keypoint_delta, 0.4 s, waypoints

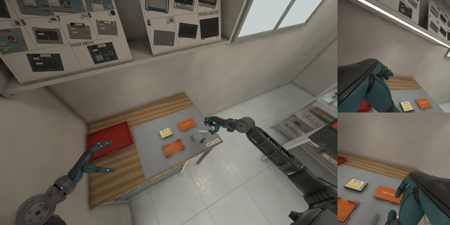R 253 656 362, -41 91 -11, -37 -5 93, 18, tips 17 23 106, 17 70 107, 7 43 74, -10 41 66. L -248 493 139, 76 54 36, 35 12 -93, 96, tips 15 12 123, 21 -106 124, 4 -106 125, -13 -107 122. Base. Camera 833, 0 80 60, 100 0 0

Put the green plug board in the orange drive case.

R495619512572517505539517493t501500500i500501500m500500500r500500500 L500500500
